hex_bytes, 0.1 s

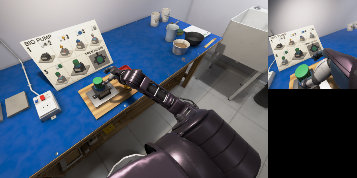R -147 426 395, -82 57 -1, -1 0 100, 68, tips 13 -1 104, 20 80 105, 5 81 105, -8 34 56, -17 32 50. Base. Camera 581, 0 80 60, 100 0 0

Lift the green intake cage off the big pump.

7F47FE8968008008005D67F97EA7FA800800800800800800800800800800800800800800800
